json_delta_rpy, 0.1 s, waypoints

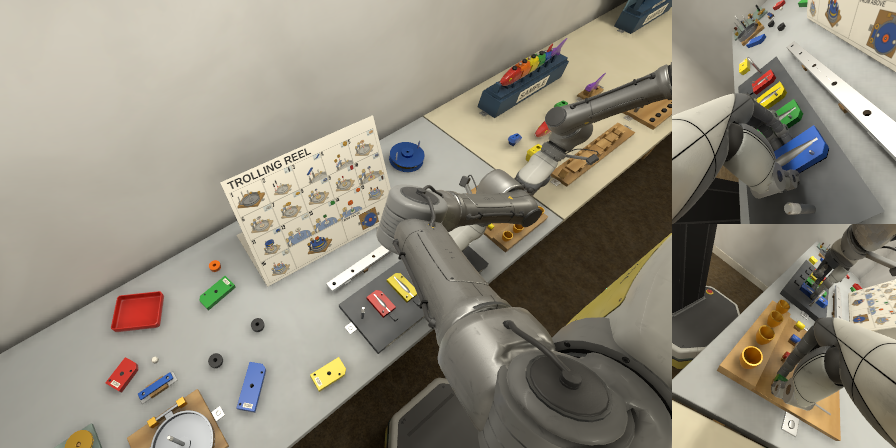R 424 -452 28, 0 0 -100, 0 100 0, 0, tips 17 40 134, 17 63 135, 7 49 68, -11 46 60. L 431 -134 32, 1 -4 -100, 2 -100 4, 34, tips 14 -24 134, 26 -75 135, 7 -75 135, -11 -47 60. Base. Camera 157 421 952, 47 -35 -81, -60 -80 -1

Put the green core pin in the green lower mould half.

{"right": {"position": {"x": -0.3, "y": 0.4, "z": 0.3}, "rotation": {"roll": 0.0, "pitch": 0.2, "yaw": 0.2}, "grip": 0.01, "thumb": {"thumb_x": 2.0, "thumb_y": 24.9, "thumb_z": -9.8}, "index": {"index_x": 5.0, "index_y": -26.0, "index_z": -12.0}, "middle": {"middle_x": 0.0, "middle_y": 0.0, "middle_z": -0.1}, "ring": {"ring_x": 0.0, "ring_y": -0.4, "ring_z": 0.1}}, "left": {"position": {"x": 0.5, "y": -1.0, "z": -1.6}, "rotation": {"roll": 1.7, "pitch": 0.4, "yaw": 0.0}, "grip": 0.19, "thumb": {"thumb_x": -3.0, "thumb_y": -26.2, "thumb_z": -8.0}, "index": {"index_x": -0.9, "index_y": 10.9, "index_z": -2.6}, "middle": {"middle_x": -0.7, "middle_y": 12.0, "middle_z": -4.0}, "ring": {"ring_x": 0.0, "ring_y": -0.1, "ring_z": 0.0}}, "base": {"forward": 0.0, "left": -0.6, "turn_left": 0.0}}
